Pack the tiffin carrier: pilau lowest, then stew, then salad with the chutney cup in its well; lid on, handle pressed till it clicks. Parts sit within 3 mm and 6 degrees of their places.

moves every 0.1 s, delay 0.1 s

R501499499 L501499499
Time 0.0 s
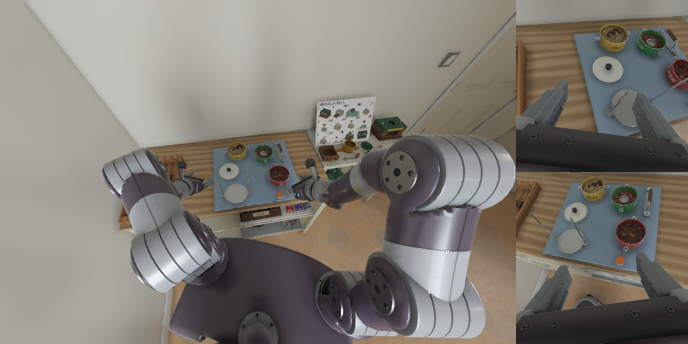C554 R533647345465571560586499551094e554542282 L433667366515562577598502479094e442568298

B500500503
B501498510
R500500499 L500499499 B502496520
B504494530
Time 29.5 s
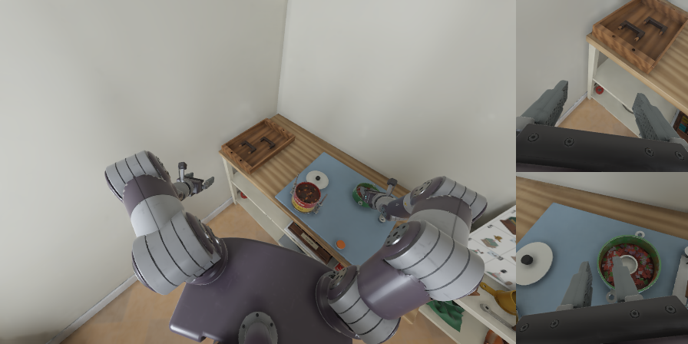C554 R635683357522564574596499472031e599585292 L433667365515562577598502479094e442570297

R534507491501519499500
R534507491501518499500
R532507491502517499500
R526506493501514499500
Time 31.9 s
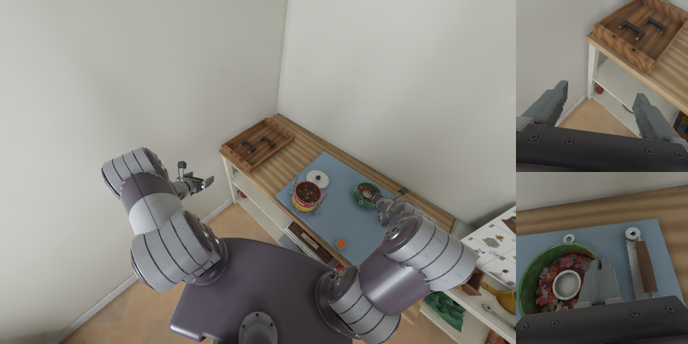C554 R657697354550565557575500434003e594608289 L433666365515562577598502479094e442568298

hold
R497487500
R493475501500499500500e492482495
R486470504501494500500
R477471506501488500500
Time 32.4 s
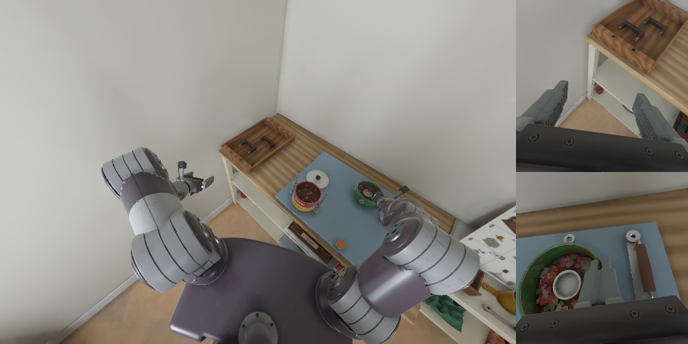C554 R655691354549566557576499435004e591602287 L432666365515562577598502479094e441568298

R469470509501483501500
R464468510501481501500
R461466511501481501500
R460465510500481500500
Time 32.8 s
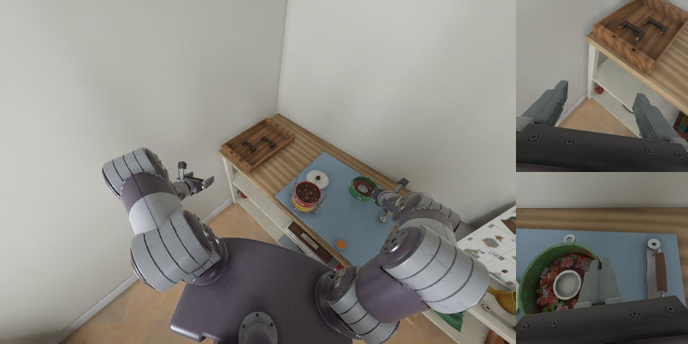C554 R642679358534566567589500455004e590586287 L433667365515562577598502479094e441568298

R461465510500480500500
R461466509501480501500
R461466509501481501500
R461465509501481501500
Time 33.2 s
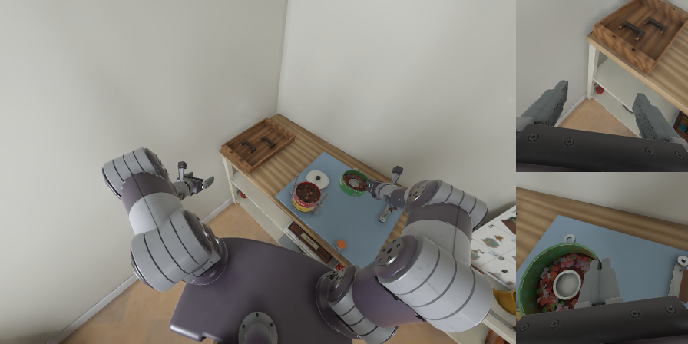C554 R625665362514566574598499482004e586572286 L433667365515562577598502479094e441568298

R460465508501480501500
R460466508500480501500
R461466507500481501500
R463469506501481501500
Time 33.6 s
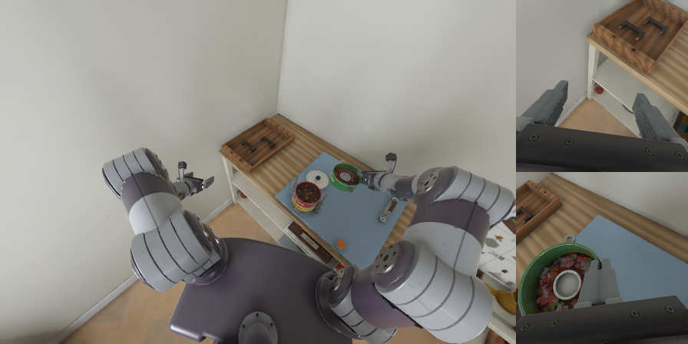C554 R609651366493566575600500510004e582562285 L433667365515562577598502479094e442568298

R466473504501480501500
R469479501500481501500
R468484498500481501500
R465487496501481500500
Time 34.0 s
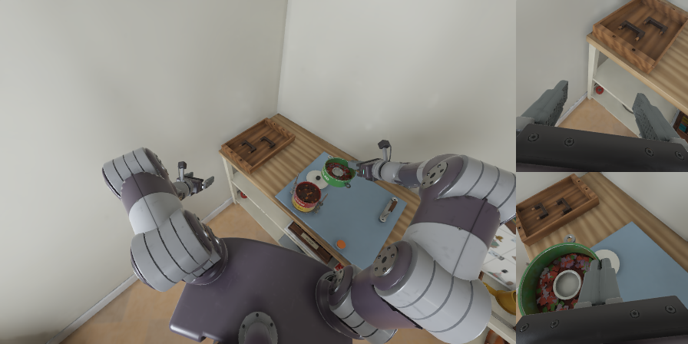C554 R595641367473566570593500537004e580557285 L433667365515562577598502479094e442568298

R458491492501481500500
R451496487500481501500
R451504482500481501500
R456510480500482501500
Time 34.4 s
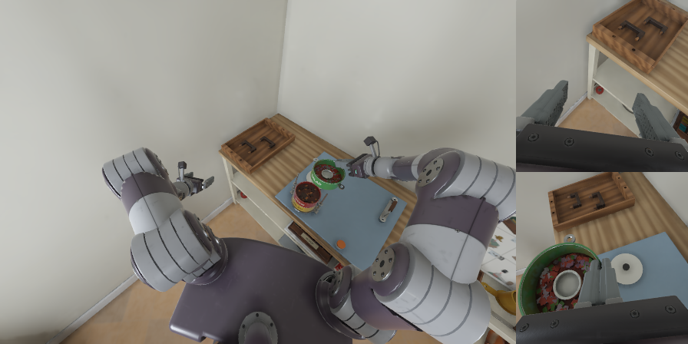C554 R577639364455566560580499561004e575555285 L433667365515562577598502479094e442568298

R466512482500485501500
R476510486500489501500
R488505492500494501500
hold
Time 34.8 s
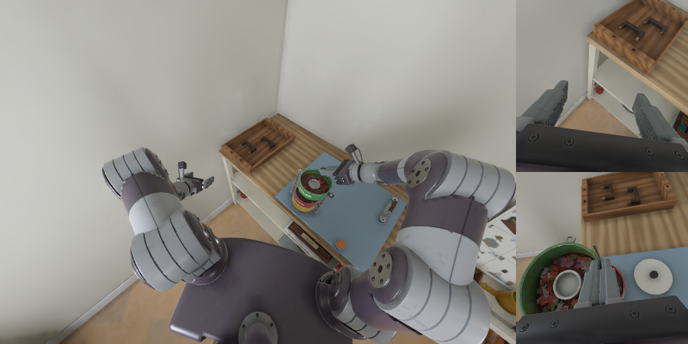C554 R564645357444566551567499575004e574556286 L433667365515562577598502479094e442568298

hold
R500498498
R500499500499499501500
R505500511
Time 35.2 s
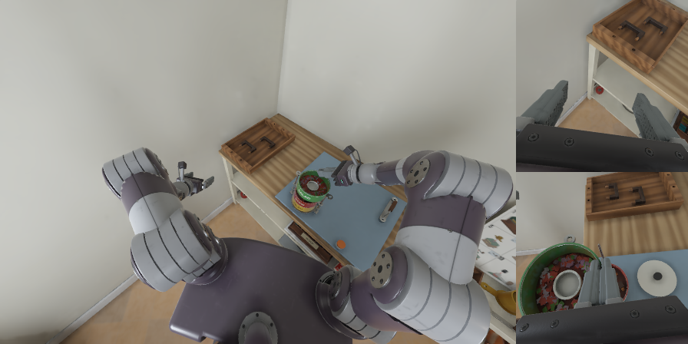C554 R563645357443566550566500576004e574557287 L433667365515562577598502479094e442568298

R511503523
R513511526500499501500
R511518521
R506522511
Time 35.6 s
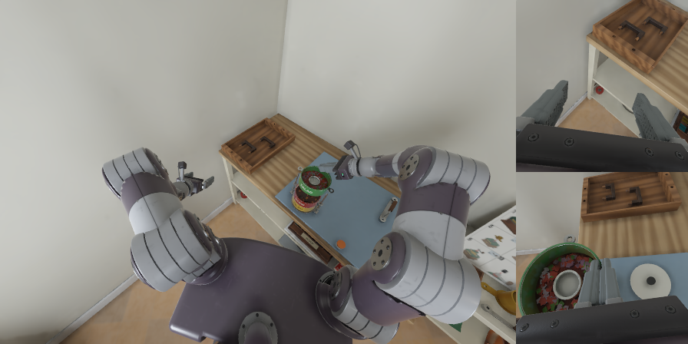C554 R568650367441565548564501577004e578564295 L433667365515562577598502479094e441568298

R502521503
R500517498
R500515498
R500517498
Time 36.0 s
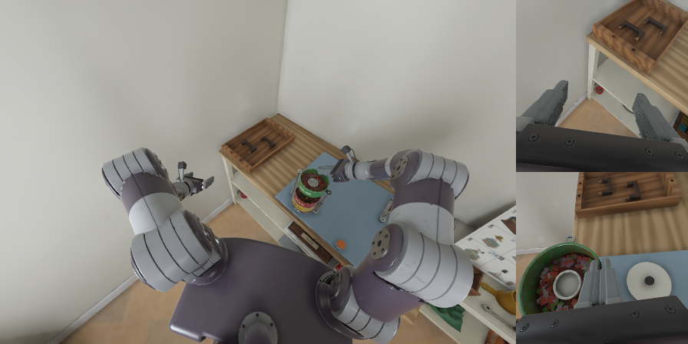C554 R568658368442565549565501576004e580569299 L433667365515562577598502479094e442568298

R500519499
R500522499
R500523498
R500519498
